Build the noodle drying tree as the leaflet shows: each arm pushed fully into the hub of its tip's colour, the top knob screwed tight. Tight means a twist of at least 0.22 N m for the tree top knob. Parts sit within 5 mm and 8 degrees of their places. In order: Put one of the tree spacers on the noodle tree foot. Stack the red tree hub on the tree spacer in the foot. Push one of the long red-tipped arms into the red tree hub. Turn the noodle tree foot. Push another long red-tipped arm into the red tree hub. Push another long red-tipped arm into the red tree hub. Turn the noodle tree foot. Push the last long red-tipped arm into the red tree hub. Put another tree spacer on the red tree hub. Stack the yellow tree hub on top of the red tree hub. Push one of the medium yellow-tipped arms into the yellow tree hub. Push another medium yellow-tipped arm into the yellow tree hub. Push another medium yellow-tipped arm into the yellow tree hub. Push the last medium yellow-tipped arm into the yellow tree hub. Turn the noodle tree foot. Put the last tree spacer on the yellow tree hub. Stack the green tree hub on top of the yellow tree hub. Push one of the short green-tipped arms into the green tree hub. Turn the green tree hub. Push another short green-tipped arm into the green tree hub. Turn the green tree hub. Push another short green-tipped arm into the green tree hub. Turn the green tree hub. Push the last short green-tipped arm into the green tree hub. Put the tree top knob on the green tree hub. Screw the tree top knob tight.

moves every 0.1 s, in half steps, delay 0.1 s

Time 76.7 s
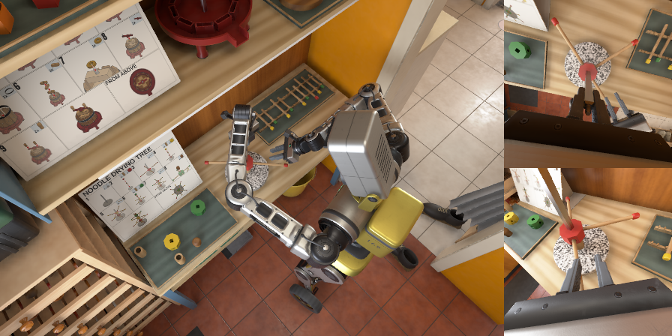C564 R517834436423563509512500599026e617783472 L489804428499600500575500566014e487756356

R557514605500522500500 L498486498
R559514607500524500500 L498476498
R559512607500524500500 L500468498498494500500
R559512607500524500500 L502464498500486500500
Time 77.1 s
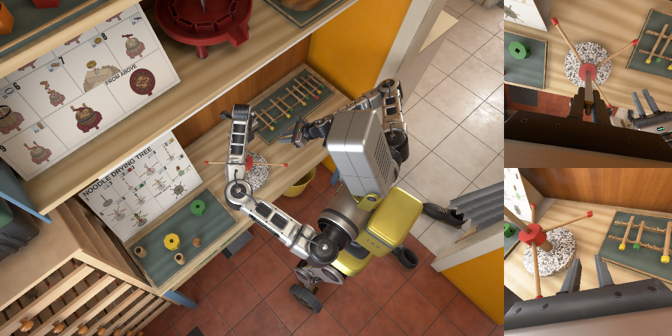C564 R531837462427564523531501595026e638777470 L488803428501600500574500567014e487755356

R561512607502524500500 L504466500502474502500
R561514605502522500500 L504474502502462500500
R561514605500522500500 L502480500502452500500
R561512607500524500500 L502482498500448500500
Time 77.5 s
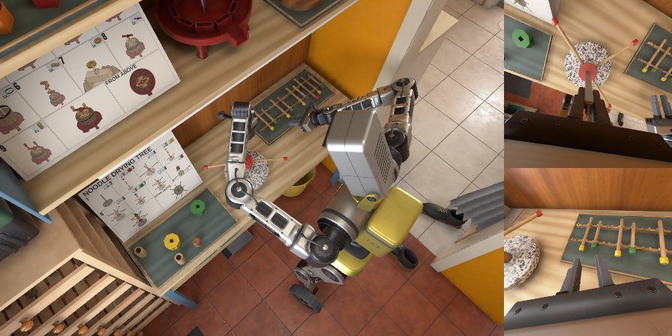C564 R542839483431564534545500589026e645774468 L489800428500600500560500580014e488754357

R561512605500524500500 L502482498500448500500
R561512605500524500500 L504482498500448500500
R563512605500524500500 L504482498500446500500
R561512605502524500500 L502482498500446500500
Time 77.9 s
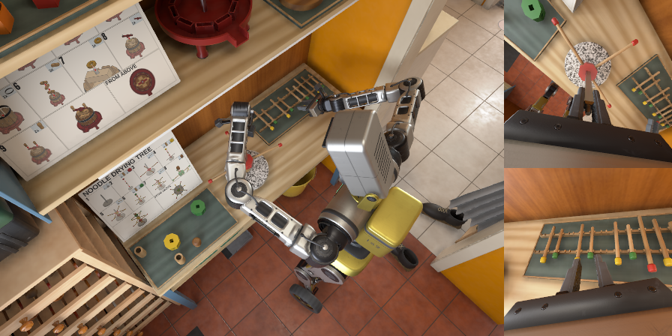C564 R555842507439564546560501580026e650771467 L489800428500600500522500597014e488754356

R557510597502522500500 L502482498500446500500
R550508586500518500500 L502482500500446502500
R539506562500514500500 L502480500500448502500
R526504539500510500500 L502480498502448500500
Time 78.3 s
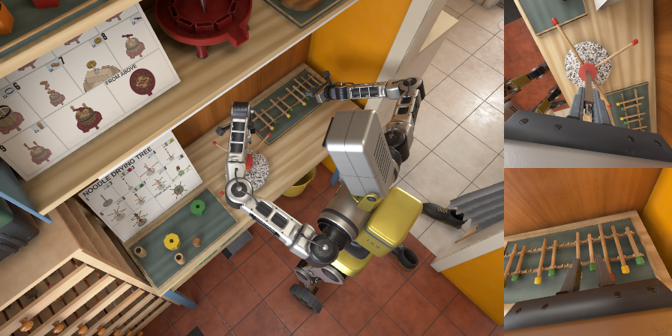C564 R566845528447564555572501569026e649772467 L489801428500600499479501598014e488753357

R515500519 L502482498502448500500
R506498510 L502484498500452500500
R504498504502502500500 L502488498500462500500
L502494498500476500500
